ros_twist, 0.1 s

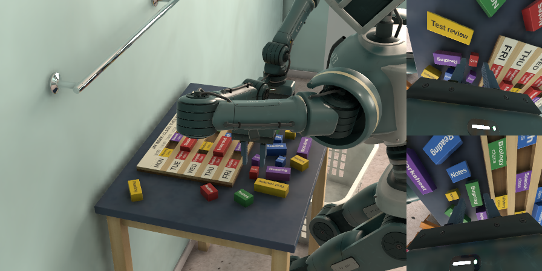R 348 -86 54, -1 0 -100, 98 18 -1, 42. L 293 148 53, -1 0 -100, 97 26 -1, 37. Base. Camera -343 1368 983, 47 -71 -52, -85 -53 -3

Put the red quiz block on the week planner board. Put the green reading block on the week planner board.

right_twist: {linear: {x: 0.000, y: 0.000, z: -0.050}, angular: {x: 0.00, y: 0.00, z: 0.00}}
right_gripper: {position: 0.042}
left_twist: {linear: {x: -0.004, y: -0.014, z: -0.049}, angular: {x: 0.00, y: 0.00, z: 0.00}}
left_gripper: {position: 0.037}
cmd_vel: {linear: {x: 0.000, y: 0.000}, angular: {z: 0.00}}
